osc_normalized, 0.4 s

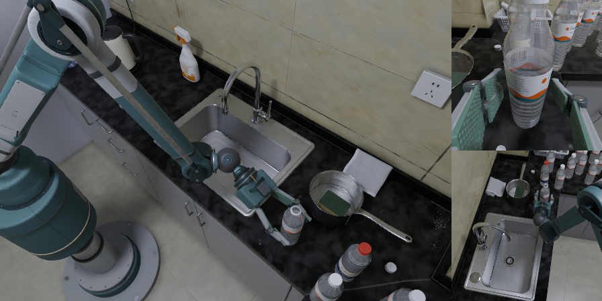R 541 -786 887, 0 -91 -42, -100 0 0, 91. Camera 152 -939 1850, 40 44 -80, 68 -73 -7

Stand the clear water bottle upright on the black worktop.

[-0.002, 0.023, 0.012, 0.000, 0.000, 0.000, -0.13]
